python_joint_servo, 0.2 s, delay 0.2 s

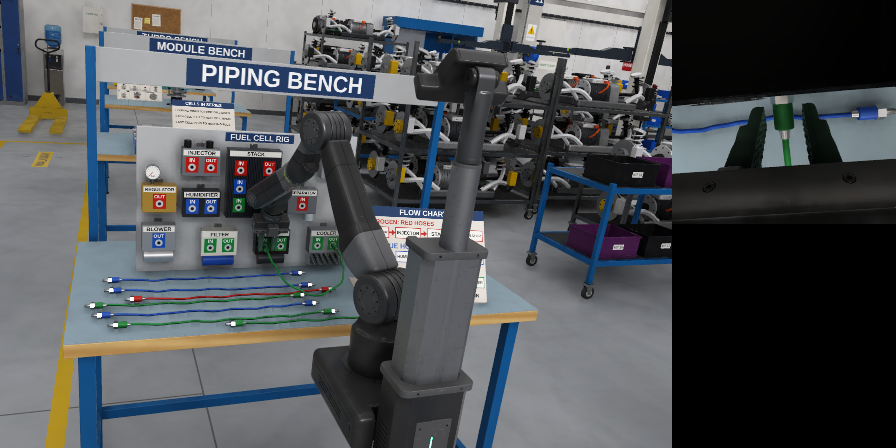R joints -20 47 77 -12 38 28, 689 129 101, 35 -1 -94, 0 -100 1, 30. Torso joints 489. Base. Camera -1044 588 753, 89 -35 -30, -34 -94 11
arm.servo_j([-0.345, 0.818, 1.336, -0.205, 0.657, 0.489])
arm.gripper.move(0.030)
torso.move(0.489)
base.move(0.000, 0.000, 0.000)

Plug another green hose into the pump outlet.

arm.servo_j([-0.397, 0.747, 1.372, -0.188, 0.683, 0.441])
arm.gripper.move(0.034)
